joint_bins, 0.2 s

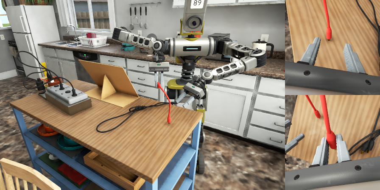R joints 132 58 -125 128 -94 69 68, 417 -225 1097, 39 0 -92, 0 -100 0, 17. L joints 88 22 -109 105 -151 28 68, 468 -102 1007, 44 -71 -55, -83 -55 5, 49. Torso joints 480. Base. Camera 1384 -241 1471, -91 -7 -41, -6 100 -3

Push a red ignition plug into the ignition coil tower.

127 128 128 128 127 128 128 0 148 103 102 95 191 98 106 113 129 128 128 128
